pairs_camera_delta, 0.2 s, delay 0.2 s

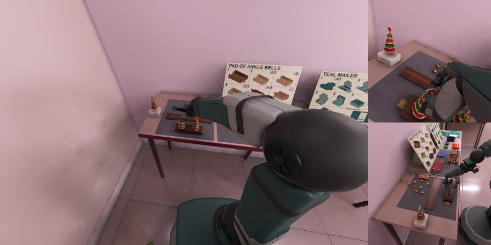R -16 -21 705, -37 61 70, 14 -71 69, 0, tips 17 36 106, 19 54 107, 7 45 63. Base. Camera 579, 0 -70 -71

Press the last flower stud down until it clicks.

position x=+0 y=-2 z=-2 rotation rx=-0.2 ry=-0.1 rz=+0.0 thumb thumb_x=+1 thumb_y=+7 thumb_z=-3 index index_x=+1 index_y=-7 index_z=-4 middle middle_x=+0 middle_y=+0 middle_z=+0 | base forward=+0 left=+0 turn_left=+0.0
